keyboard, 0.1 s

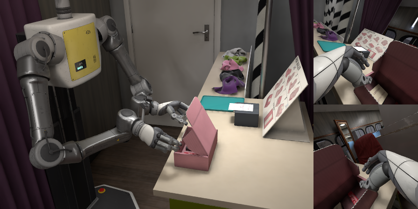R 35 628 1004, 88 47 0, 9 -18 -98, 30, tips 15 28 134, 25 74 135, 7 74 135, -11 43 71. L 100 625 1194, 69 47 -55, -69 19 -70, 31, tips 15 -27 134, 26 -74 135, 7 -74 135, -11 -43 71. Base. Camera 1581, -3 41 91, 100 7 0

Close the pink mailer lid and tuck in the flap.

R> a11 r9 w3 k1 q2 j1 L> a4 r5 w7 i3 e2
